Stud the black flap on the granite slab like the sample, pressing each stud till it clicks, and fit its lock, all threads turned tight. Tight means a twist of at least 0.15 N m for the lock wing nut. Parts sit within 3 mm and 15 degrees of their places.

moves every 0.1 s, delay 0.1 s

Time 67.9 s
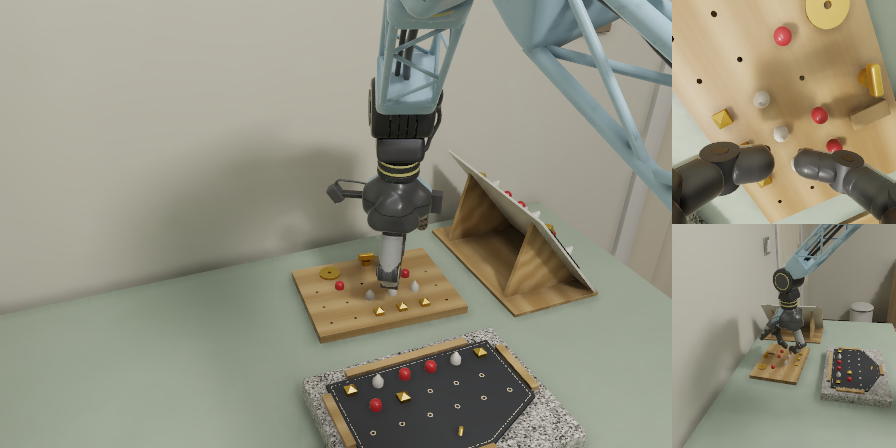C531 R523645457501600505522495597013t500481658i530624657m500517660r470625657e525503363

R500518500
R500514499
R500508500t500502500m500498500
R500505500t500505500m500495500
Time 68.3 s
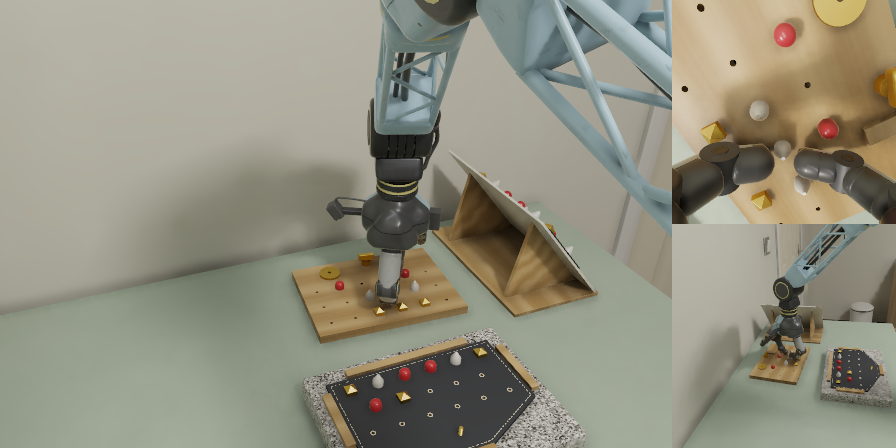C531 R523652457501600505522495597013t500481658i530624657m500517660r470625657e524508365

hold
R500502499t500504500m500495500
Rt500499500m500499500
R500501500500501500500t500500499i500497502m500496498r500497503
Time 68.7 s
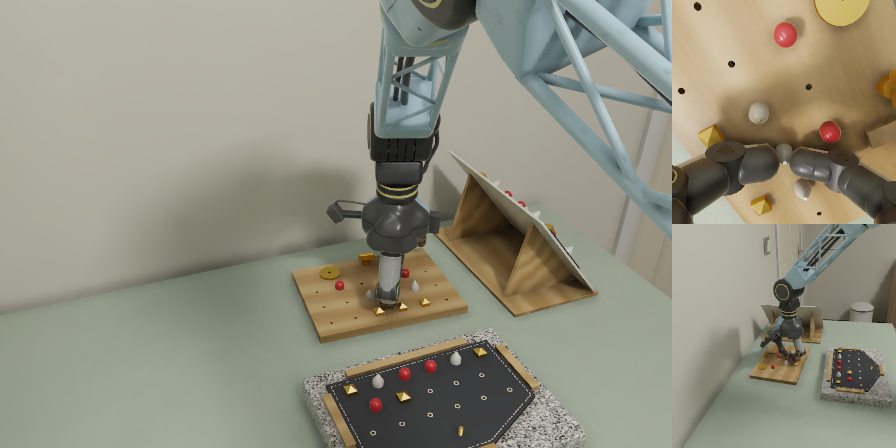C531 R523653457501600505522495597006t500484658i530624657m500514661r470625657e524508365

Ri500495504r500493506
R500500500t500502499i500493506r500493506
Rt500503499i500493505m500496498r500494505
R500498500t500505497i500492506m500493496r500493505
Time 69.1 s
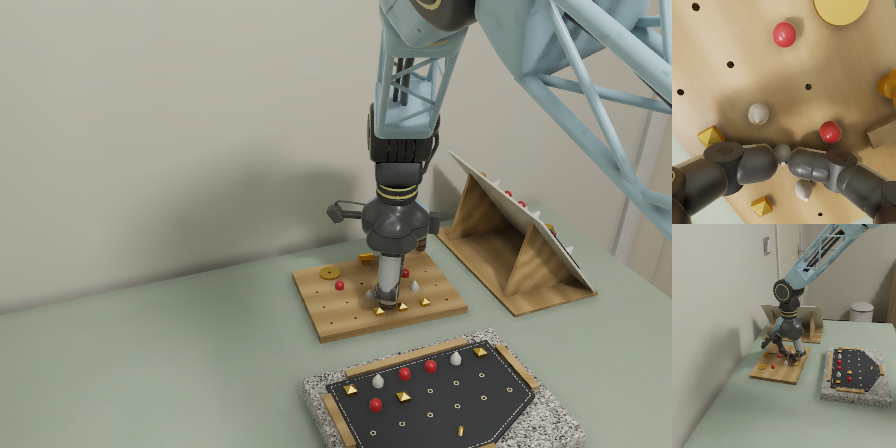C531 R523653457501600505523495597006t500483658i530619662m500513660r470619662e524509365

R500496500t500507496i500492506m500489494r500492506
R500491500i500492505r500492505
R500484498500499500500t500508496i500492505r500492505
R501474491500495500500i500492505m500489494r500492505
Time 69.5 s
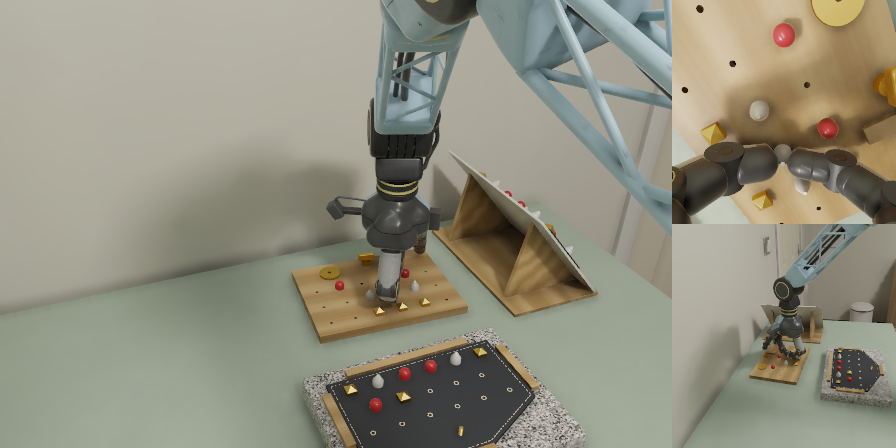C531 R523650457501600505522495597006t500484658i530609669m500512660r470609669e524507365

R503467482500490500500i500492505r500492505
R505473464500486500500i500492504r500492504
R506484449499485500500
R507493440499484500500i500496502r500496502
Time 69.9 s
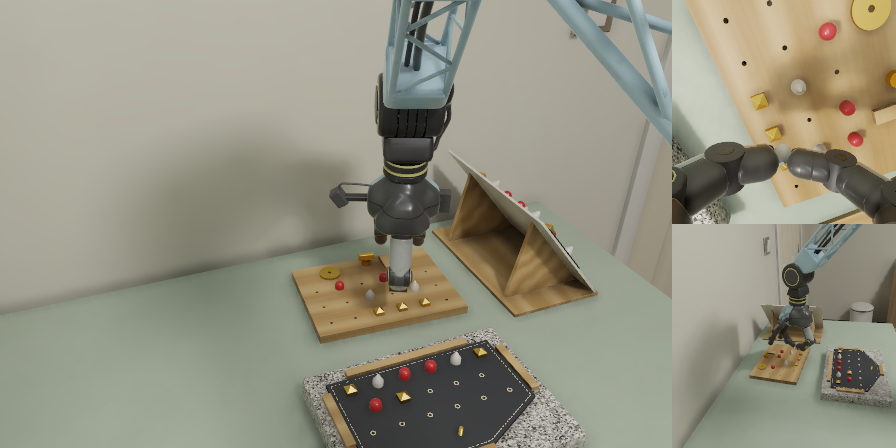C531 R524640446500600506507494600005t500484658i530599674m500513660r470600674e527494359

R508497438499484500500i500496502r500496502
R509500439499484499500
R508501441498485499500
R506501447498486500500
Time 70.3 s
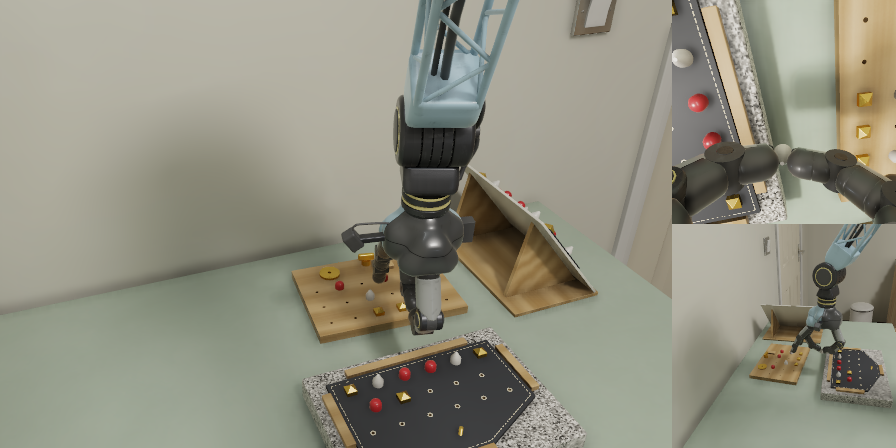C531 R527638421499600506484494599006t500484658i530595676m500513660r470596676e532477349

R506501454498488500500e508482486
R505502463499490500500
R503503471499493499500
R503504481499495499500
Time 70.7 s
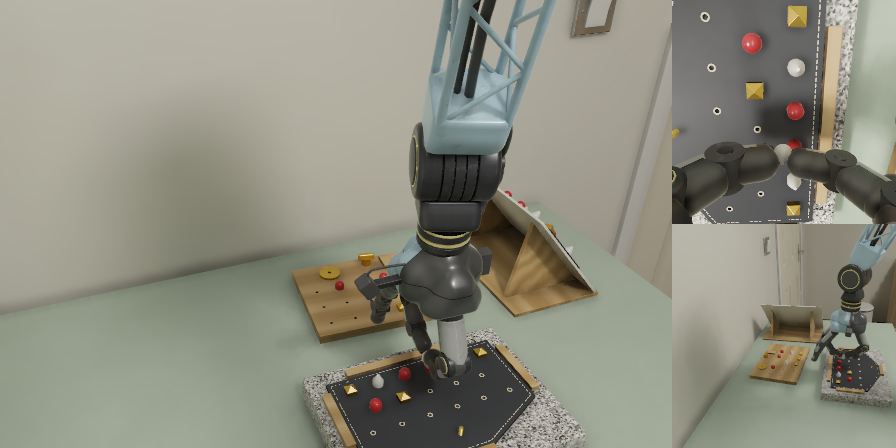C531 R529639403498600505468495595006t500484658i530595677m500513660r470595676e536469343

R502504489499497500500
R500503496
R500501498
R500500499499500500500
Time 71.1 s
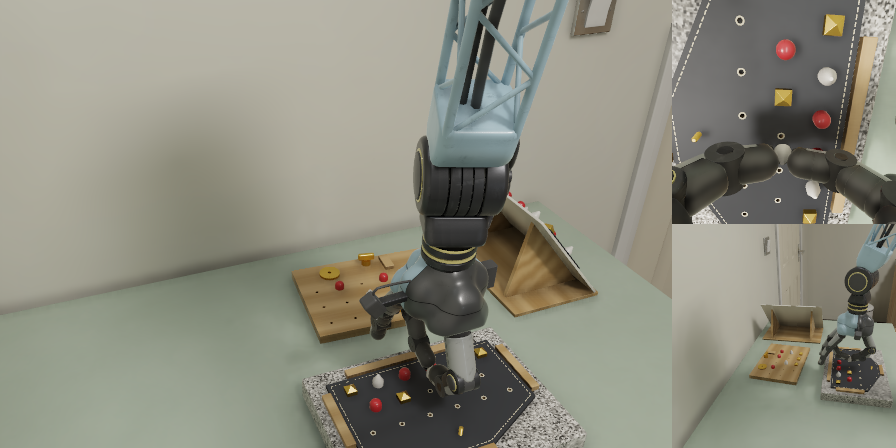C531 R530640398498600504464496593006t500484658i530595677m500513660r470595676e537468343

hold
hold
hold
hold
R500505500t500511492i500501499m500484491
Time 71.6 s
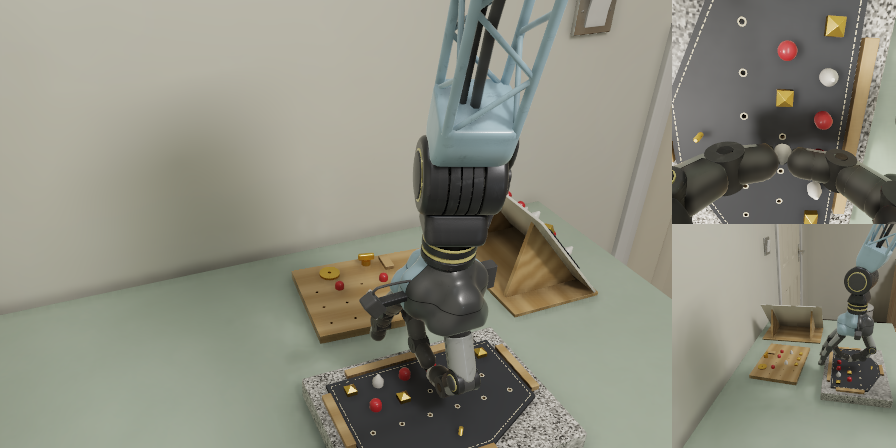C531 R530640398498600503464496593006t500484658i530595677m500513660r470595676e537468343

R500510501t500513492m500482490
R500513501
R500511500m500481489
R500509500i500499500
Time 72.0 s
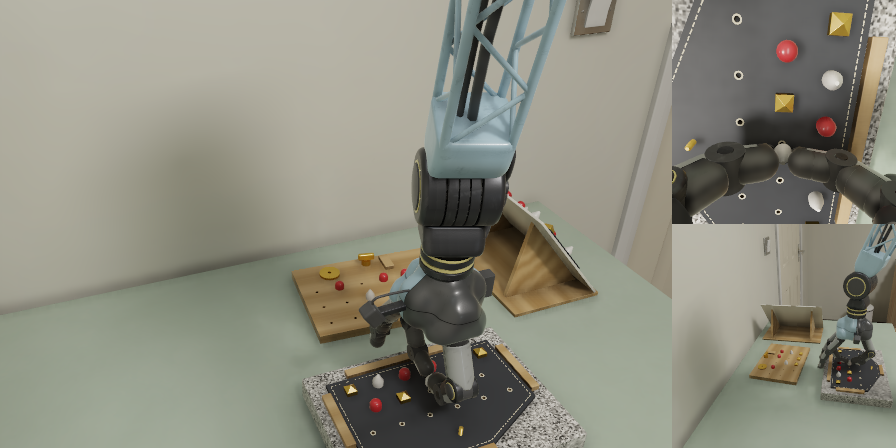C531 R530644398499600503464497593006t500484658i530595676m500513661r470595676e537471345

R500508500
R500509500
R500509500
R500509500
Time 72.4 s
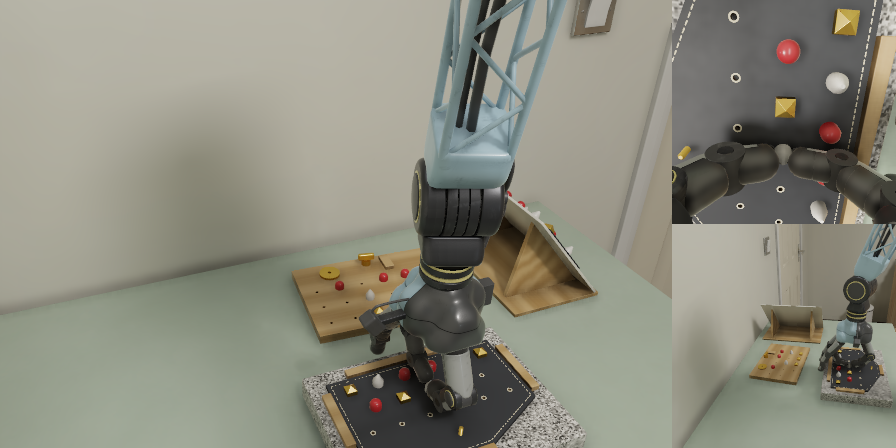C531 R530647398498600503464496593006t500484658i530594676m500513660r470595676e537473347

R500508500
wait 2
R500505500t500506497m500489495
R500503500t500500501m500499500
R500502500t500499500m500501500
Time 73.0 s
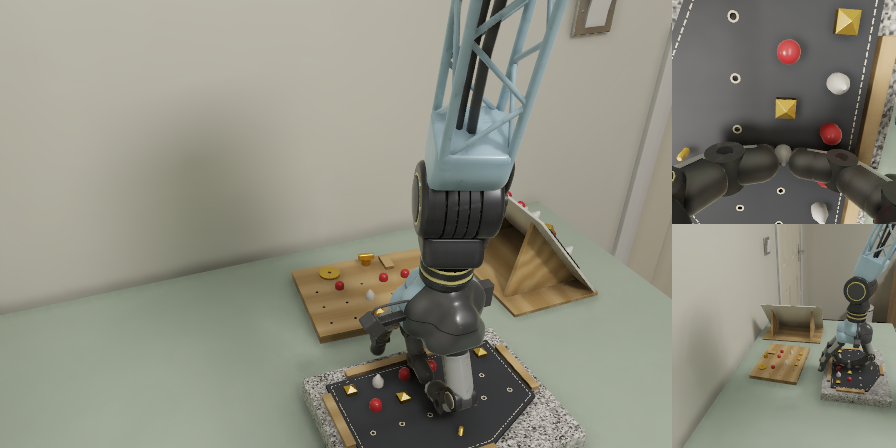C531 R530647398498600503464496593006t500484658i530594676m500513660r470595676e537473347

R500500500t500499500
Rt500498500m500502500
R500496500t500498500i500502499m500502500r500502499
R500490500t500498500i500511495m500503500r500511494
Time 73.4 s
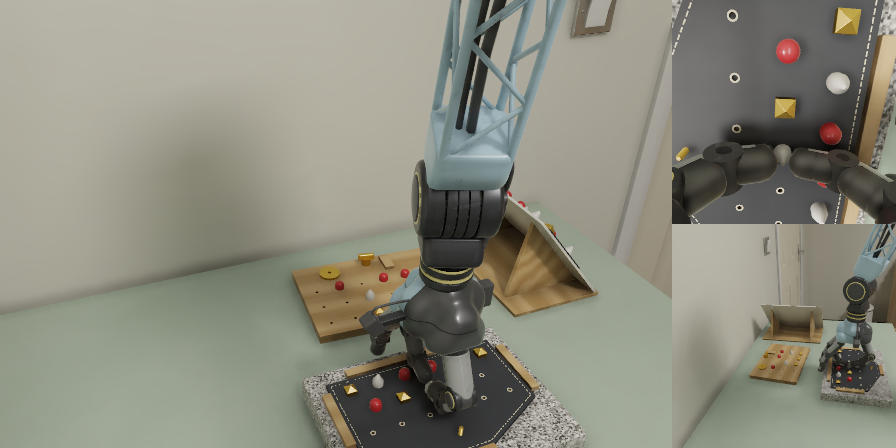C531 R530647398498600503464496593008t500483658i530594676m500514660r470595676e537473347

R500483504500501500500i500520489r500517491
R499482520501505500500r500522486
R499486539501510500500i500515490r500516489
R499493555500513500500i500511492r500511491
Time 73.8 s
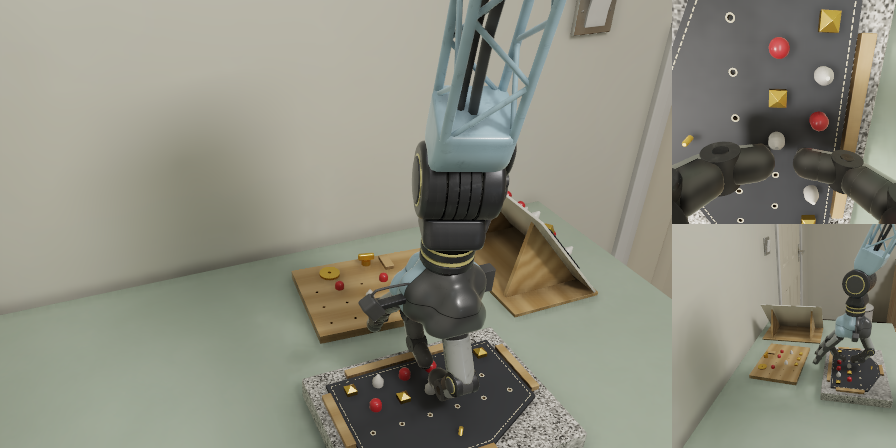C531 R530641402498600504467496594013t500481658i530611667m500517660r470611668e537470345

R499497564500515500500i500509493r500507494
R499499567500516500500i500507495r500505496
R499500567501515500500
R499500567501515500500
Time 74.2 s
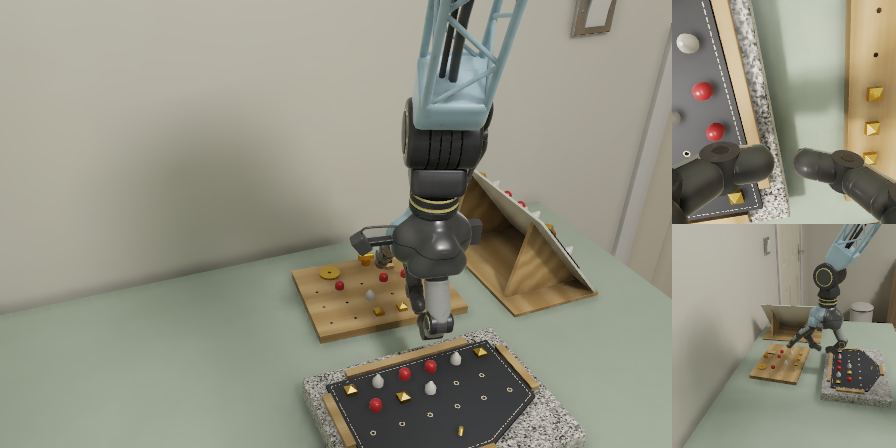C531 R529639427499600504487496599013t500481658i530622659m500517660r470623658e533480351

R499500566502515500500
R499501561502514500500
R500502553502512500500
R500504543502510501500
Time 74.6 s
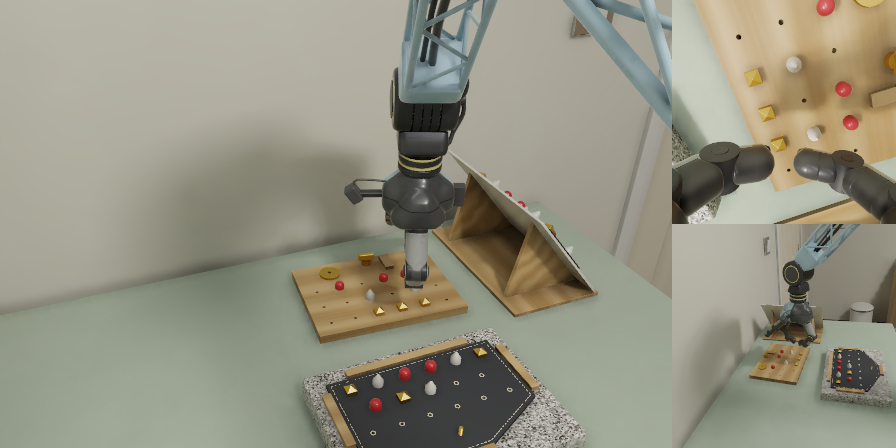C531 R529639454501600504509496600013t500481658i530625657m500517660r470625657e530496362

R500506533501508501500
R500508521501505500500
R500508511501503500500
R500505503
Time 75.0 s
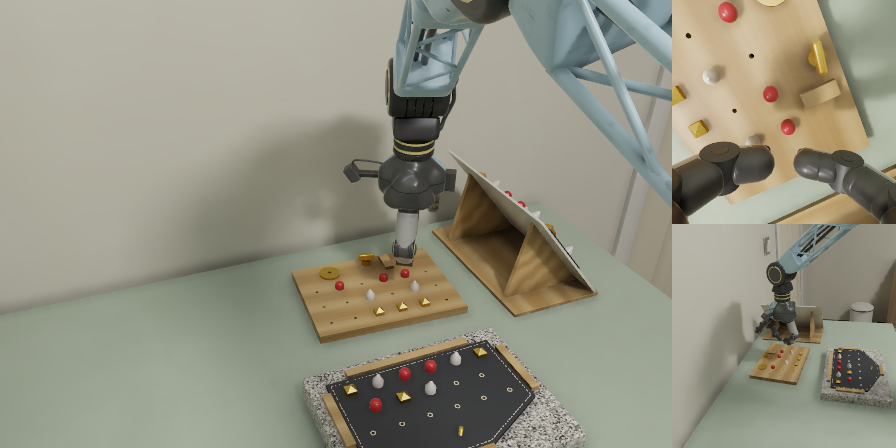C531 R529642468501600504521496598013t500481658i530625657m500517660r470625657e531509368

R500501501
hold
hold
R500507500
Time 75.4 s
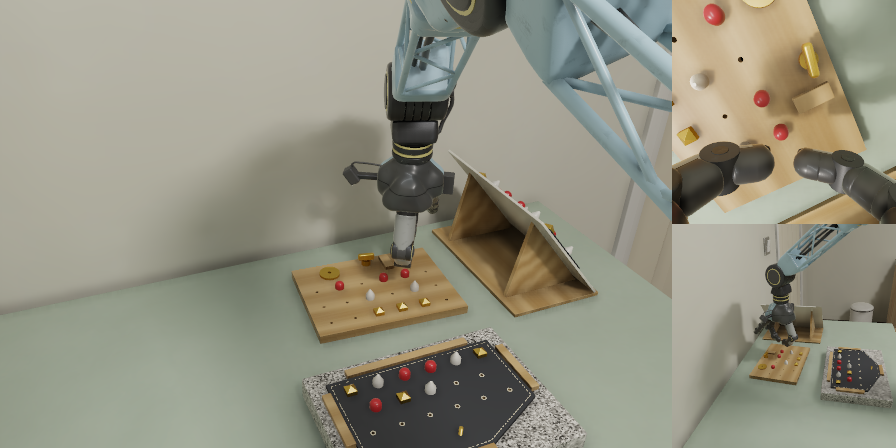C531 R529643469501600505522495597013t500481658i530625657m500517660r470625657e531510369

R500514500
R500519500
R500519500
R500514500e497510502
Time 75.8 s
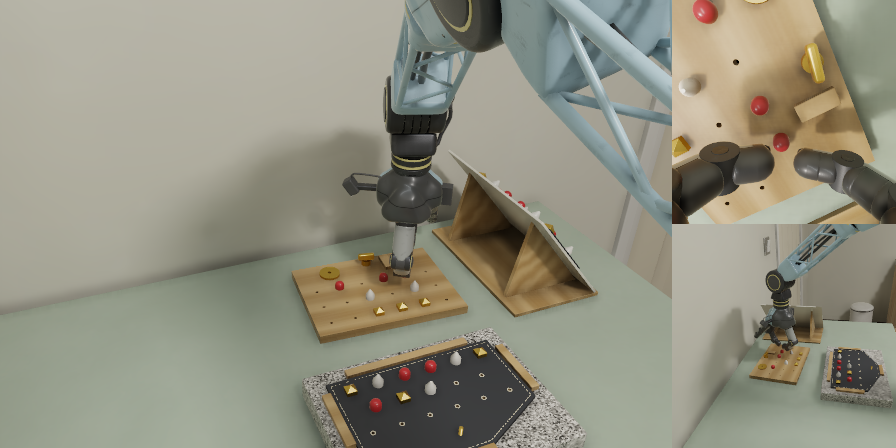C531 R529649469501600505522495597013t500481658i530625657m500517660r470625657e531513370

R500509500t500502500m500498500
R500505500501500500500t500505500m500495500
hold
R500501500t500504500m500495500
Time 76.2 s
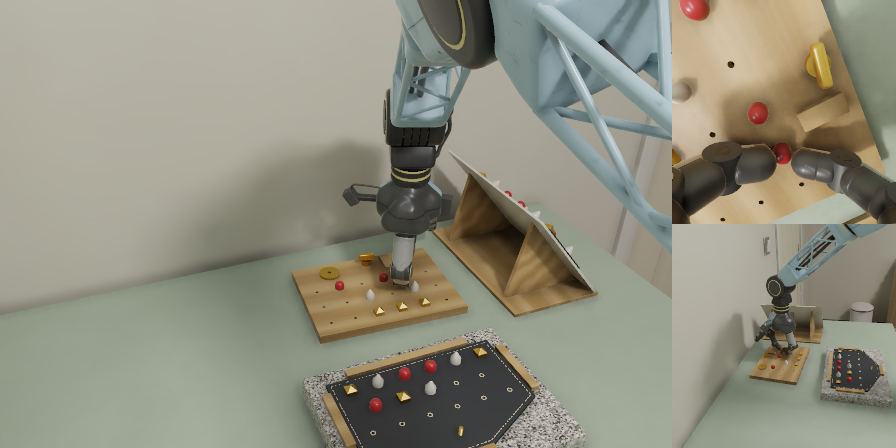C531 R529652470501600506522494597008t500483658i530625657m500514660r470625657e530517371

Rt500500499m500499499
Rt500501499i500497502m500497498r500498502
Ri500495504r500495504
Rt500502499i500493506m500496498r500494505
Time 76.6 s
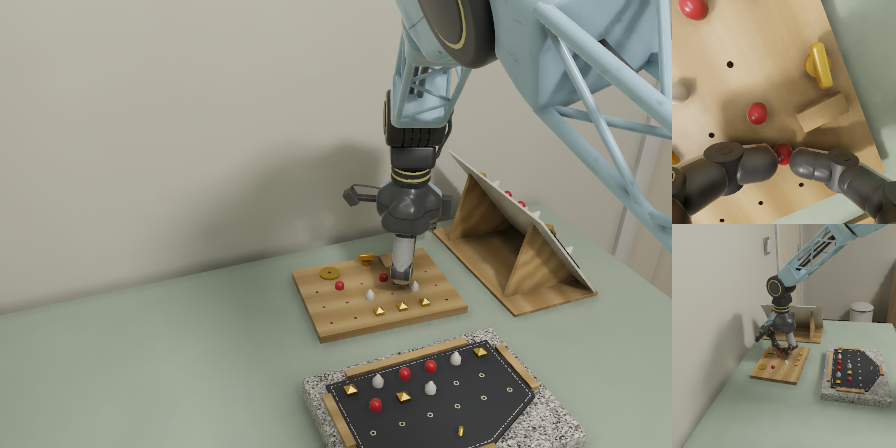C531 R529653470501600506522494597008t500483658i530622659m500514660r470624658e530517371

Ri500493506r500495504
R500499500t500504498i500492506m500493497r500494504
R500498500t500506497m500490495r500493506
R500493500t500507496i500493505m500488494r500492506
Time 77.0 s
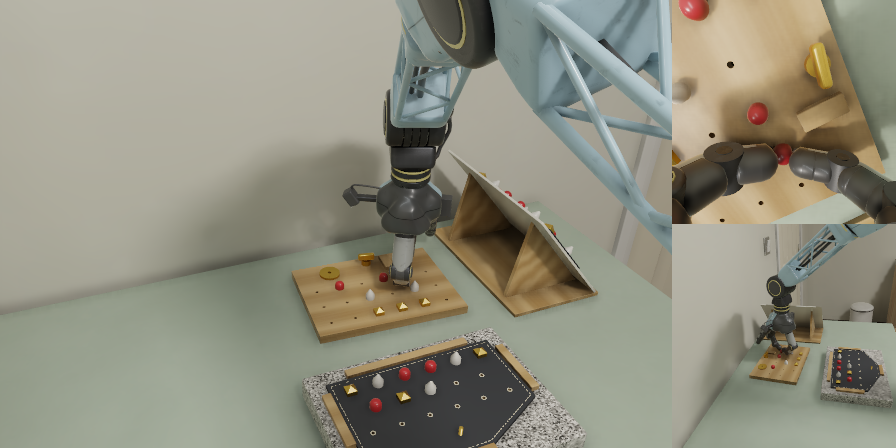C531 R529652470501600506522494597007t500483658i530614666m500514660r470616664e530517371

R500486499t500508496i500492505r500492505
R502477493500497500500i500492505r500493504
R505469483500492500500i500493504r500493504
R510469468500489500500i500493504r500492505
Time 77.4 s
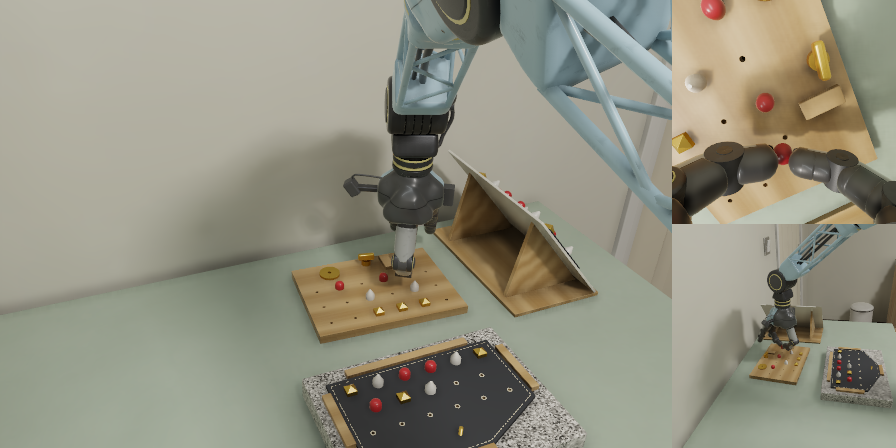C531 R529646468501600506519494598007t500483658i530605671m500514660r470607670e530512369

R514480452500487500500i500494503r500492504
R517492441499485499500
R519498437499485499500i500496502r500497501
R519500436499485500500i500496502r500496502
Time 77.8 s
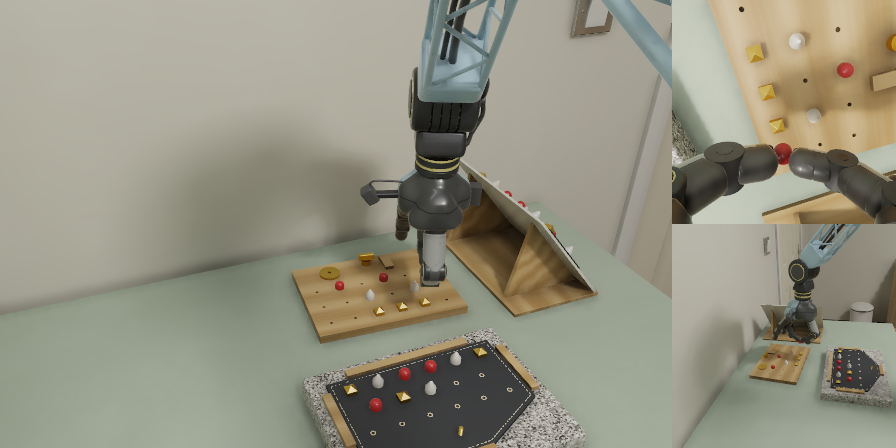C531 R535638447500600507499493600007t500483658i530599675m500514660r470598675e534491360

R519500436499485500500
R519500439499485499500
R516501445499486499500e515475484
R514501453498489500500
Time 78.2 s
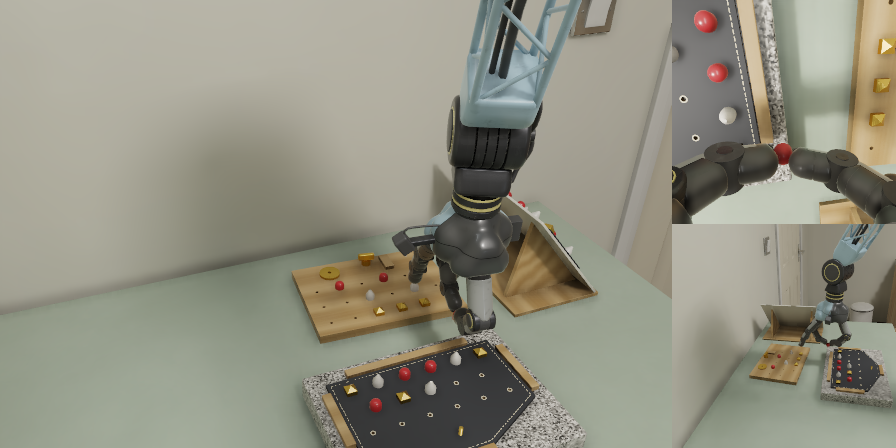C531 R543638421499600507477493597007t500483658i530596676m500514660r470595677e542475352

R511502462498491500500
R510503472499493500500
R505505482499495500500
R503504491
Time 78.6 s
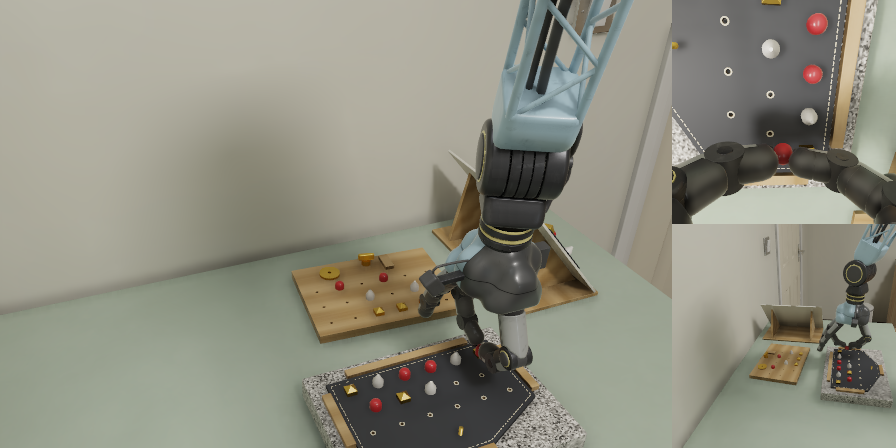C531 R547639407498600506465493594007t500483658i530595676m500514660r470594677e549468348

R501502497
hold
hold
hold
R500506500t500509494m500486492r500501499
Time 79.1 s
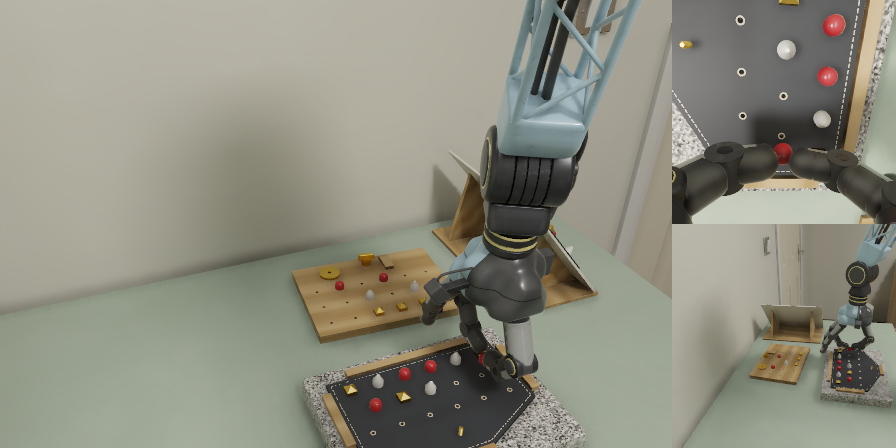C531 R548640405498600505464494593007t500483658i530595676m500514660r470594677e550468348

R500510500t500512492m500482489
R500513500m500481489
R500511500t500513492
R500509500i500499500r500499500
